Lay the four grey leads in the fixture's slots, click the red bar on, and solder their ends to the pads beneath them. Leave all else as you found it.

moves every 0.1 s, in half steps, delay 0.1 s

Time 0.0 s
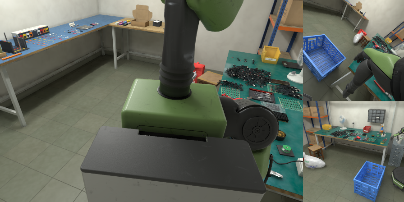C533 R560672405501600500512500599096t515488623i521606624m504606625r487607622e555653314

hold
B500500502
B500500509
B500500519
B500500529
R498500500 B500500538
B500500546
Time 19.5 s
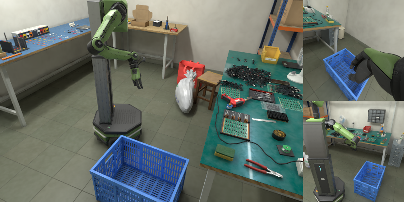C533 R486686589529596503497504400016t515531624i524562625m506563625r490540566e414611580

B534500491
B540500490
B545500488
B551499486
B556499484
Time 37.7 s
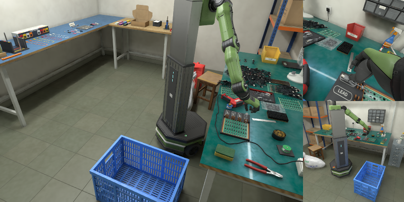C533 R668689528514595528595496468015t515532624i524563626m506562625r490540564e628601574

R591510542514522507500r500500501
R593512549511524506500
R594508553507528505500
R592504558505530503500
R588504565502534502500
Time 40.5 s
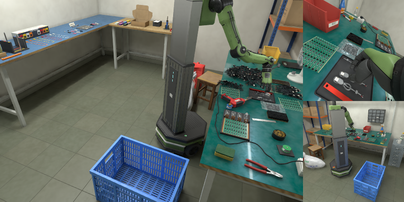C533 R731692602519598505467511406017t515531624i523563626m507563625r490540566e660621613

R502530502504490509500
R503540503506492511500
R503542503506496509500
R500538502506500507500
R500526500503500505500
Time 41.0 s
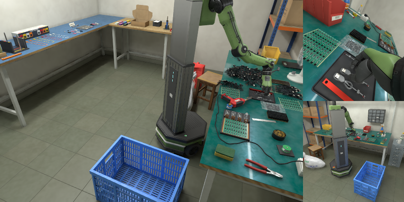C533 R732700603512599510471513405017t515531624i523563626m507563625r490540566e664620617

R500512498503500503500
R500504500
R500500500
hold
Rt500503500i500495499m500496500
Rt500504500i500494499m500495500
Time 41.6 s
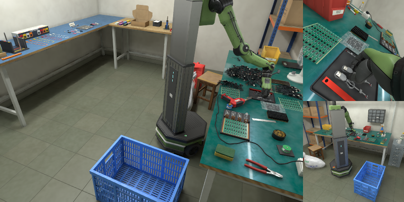C533 R732704603510599512471514405016t515531624i523562626m507563625r490540566e668619620

Ri500495500m500495500
Rt500499500i500501500m500495500
Rm500497500
Rt501508498i499496499m499498499
Rt501516495i499492498m499496497r500500497
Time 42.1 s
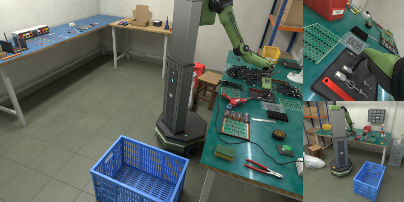C533 R732704603510599511471514405011t515532624i523560625m507556626r490540566e668619620

Rt501512497i499494499m499497498
Rt501512497i499493498m500495498r500500497
Rt502513496i499493497m500495497r500500497
Ri499492497m500494497
Rr500500497
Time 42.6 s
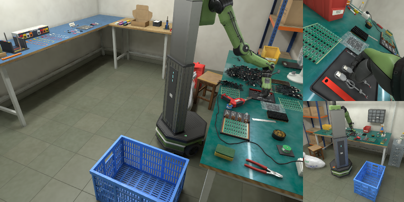C533 R732704603510599511471514405008t515535624i524558625m506556625r490541561e668619620

Rt502514496r500501497
R500496500500500500500
R500480500497500497500
R500460500495500495500r500501498
R498438500492500492500
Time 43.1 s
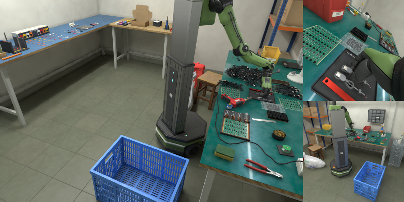C533 R732701603511599510471513405007t515535624i524558625m507556625r490542558e666620619

R495426497491496488500
R484438473489482480500t502515495i498491497m499494498r500501499
R474456446486464474500t502517494i498490497m499493497
R456474430487452476500t502519492i498489496m499492496
R443484425487448480500t502519493
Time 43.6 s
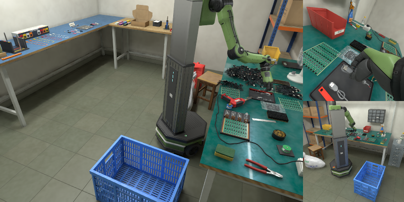C533 R728686595526597504490506401007t515535624i523558626m506556625r490543556e652620603

R435494426491446486500
R434498431494446493500t503519493m500492497
R429502429498446500500
R429504428499448506500
R431506435503448514500
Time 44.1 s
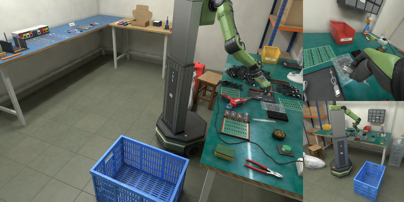C533 R711685576530595512538500407006t514535624i524557625m507556625r490543556e632599574

R432510441506448519500
R426514441509452523500
R418514436509460525500
R415512430507462523500
R415508429505462521500
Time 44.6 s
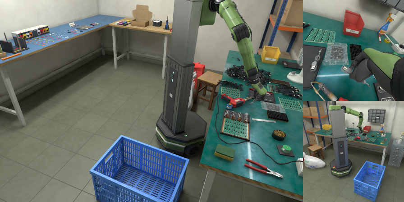C533 R691688560504597526571516431006t514535624i524557625m507556625r490543556e633576562

R415504429504462518500
R414500433505464513500
R410498436504468509500
R407498440504470507500
R403496450505474503500
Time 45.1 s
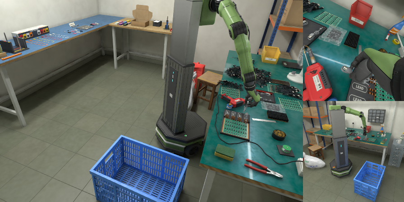C533 R667689542482595527586528458006t514535624i524557625m507556625r490543556e629573561

R403496458504476501500
R419510477496480501500
R446528495488486501500t503516495i498491497m499494497
R477536505484494500500t503513496i499492497m499495498
R499536506482500500500
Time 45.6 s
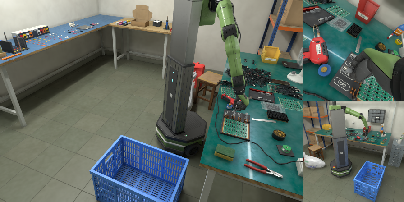C533 R647692534477595520592528473007t515535624i523557625m506556625r490543556e618578562

R505522505
Ri498492497
R500500500498500500500
hold
hold
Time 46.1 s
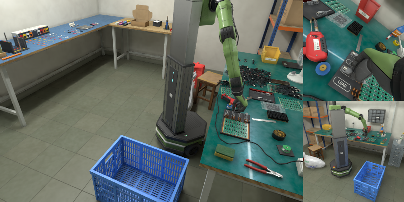C533 R648696535477596513592526470007t515535624i524557625m506556625r490543556e616581564

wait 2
R502506498499500496500
R503512497499500494500
R502514500
R502512502497500497500
R500512500497500497500
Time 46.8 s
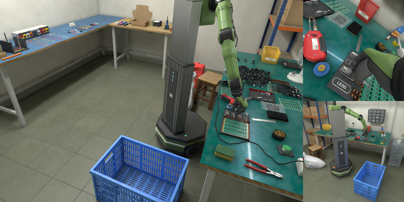C533 R648698534480597513593523470007t515535624i524557625m506556625r490543556e615584565

R500512500
R498512500499500496500
R498512500499500496500
R498508500
Rt501514495m500496498
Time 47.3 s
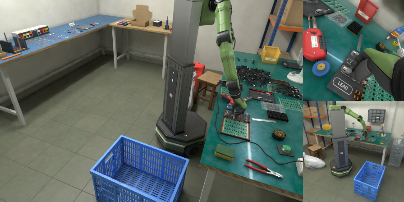C533 R648701535483598511593520470007t515535624i524557625m506556625r490543556e614588567

Rt501515495i498491497
Rt501517494i498490496m500495497
Rt501519493i498489496m500494497
hold
hold
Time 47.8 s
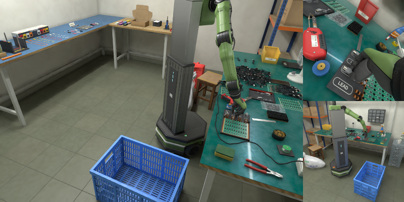C533 R648702535483598511593520470007t515535624i523557625m507555625r490543556e614589568

Rt501510497i499494498m499497499
Rt500499500i500499500m499500500
Rt500498500i500501500m500502500
Rt500498500i500503500m500503500
Rt500497500i500504500m501504500
Rm500503500
R500500502
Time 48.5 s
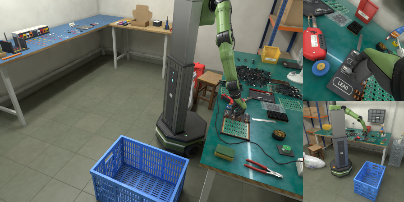C533 R648702534483598511593520470013t515531625i523560626m506558625r490543556e614589568

Rt500501500
R500492498502500500500t500501500i500501500
R498478492506500501500
R498466492513500501500i500501500m500502500r500499503
R505462503520498498500r500499505
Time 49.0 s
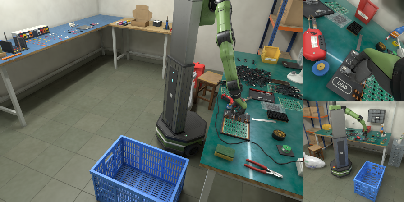C533 R648700534483598513593520470015t515530625i523562625m506560625r490543556e614587567

R506460509524498497500r500499505
R503460503522498497500r500499505
R499466496518500496500m500501501r500499505
R497474495514500497500r500499504
R495484497
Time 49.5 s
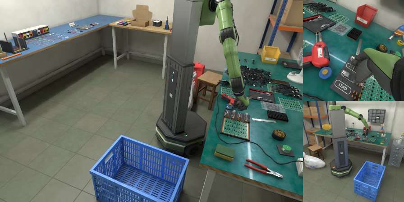C533 R649690534484594530594523476017t515531624i523562626m506562625r490541563e617583564

hold
hold
hold
B500500504
R498500500 B500500514
B500500523
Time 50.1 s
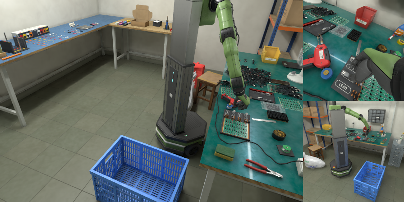C533 R649688534485593533594524477017t515531624i523562626m506563626r490541565e617582564

R502500502 B500500522
hold
hold
hold
hold
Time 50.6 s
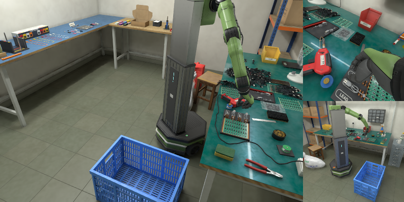C533 R656688538483593532595524482017t515531624i523562626m506563626r490541565e623583566

hold
hold
R522502507500506500500
R545504517500514502500
R572506529500522502500
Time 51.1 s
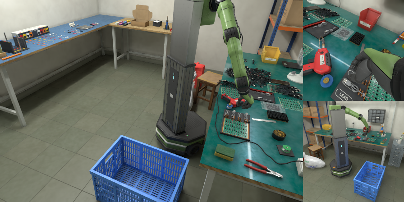C533 R657688538484593532595524480017t515531624i523562626m506563626r490541565e623582566

R588508536500526502500
R598506544500530500500
R597504550500532498500
R594502555499534496500
R589502560498536492500
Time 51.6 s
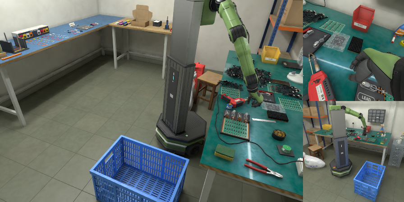C533 R679690548491593536587525458017t515531624i523562626m506563626r490541565e632579565

R584504564497540488500
R582504568495542485500
R581500570494544483500
R577498569494546481500
R567502565494550483500
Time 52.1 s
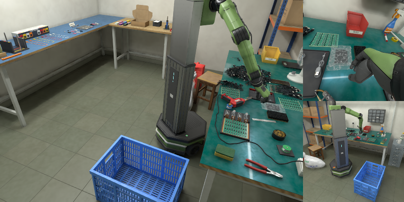C533 R703690565514593533569515429017t515531624i523562626m506563626r490541565e636583566

R563504562493554485500
R559504565496554491500
R558502569499554494500
R559500573500556500500
R559496573503554503500
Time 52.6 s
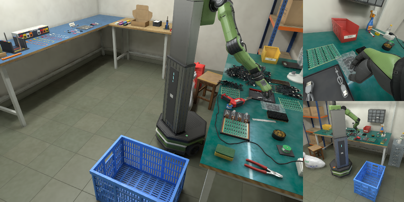C533 R720691581536592517529506405017t515531624i523562626m506563626r490541565e637604580

R555496574506552509500
R551498575507552515500
R542502573508550519500
R533504568509546521500
R520504555508536519500
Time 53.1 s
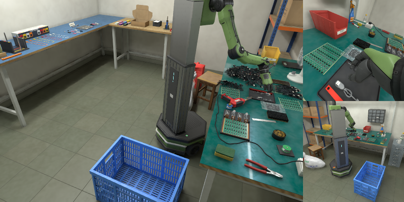C533 R734691600532595504481511402017t515531624i523562626m506563626r490541565e655620606

R510502537505524513500
R502502518
R499500506500504502500
hold
hold
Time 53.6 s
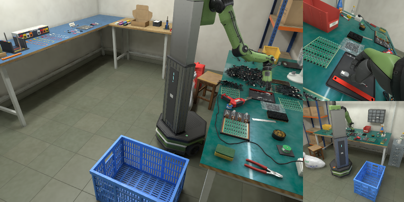C533 R736692609523597503461512409017t515531624i523562626m506563626r490541565e665620618

hold
hold
hold
R502518498503500503500
R501536496503500505500
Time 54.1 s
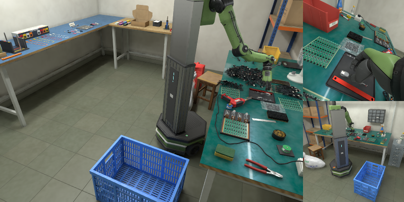C533 R736692609523597503461512409017t515531624i523562626m506563626r490541565e665620618

R502546498506500507500
R502542500506500509500
R502532500506500507500
R500522500503500505500
R500512500
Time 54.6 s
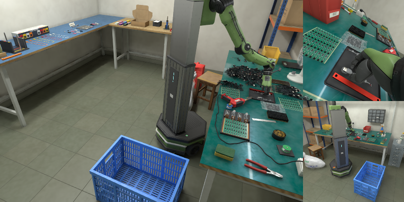C533 R736703609516598508460514409017t515531625i523562626m506563626r490541565e672619624

R500504500
hold
hold
Rt500506500i500495500m500495500
hold
Rt500506500i500494500m500494500
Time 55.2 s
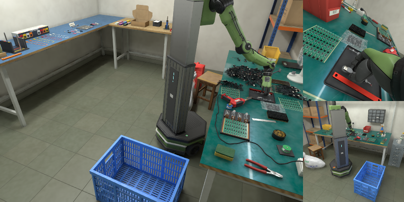C533 R736704609515598508460514409012t515533625i524560626m506560626r490541565e673618626

Rt500500499i500500499m500494499
Rt501506498i499496499m500498499
Rt502515495i499493497m499496497r500500498
Rt502518494i499491497m499496497r500500497
Rt502516495m500495497r500500497
